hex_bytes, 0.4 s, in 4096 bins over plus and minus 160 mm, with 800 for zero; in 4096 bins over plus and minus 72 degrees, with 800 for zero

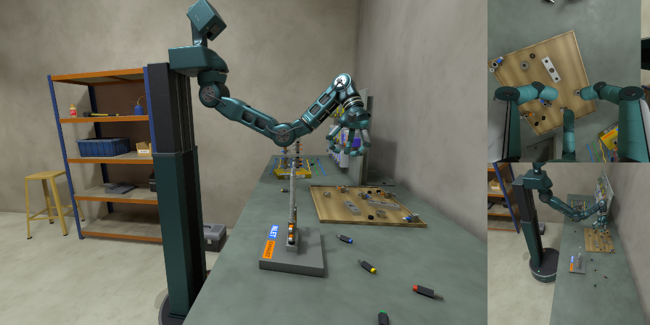R 339 147 772, -20 98 -2, -50 -8 86, 38, tips 0 -27 137, 24 14 137, -24 14 136. Base. Camera 342, -1 20 98, 100 3 0

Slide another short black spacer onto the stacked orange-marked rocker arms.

7AA7D99CB800800800BE0800800800800800800800800800800800800
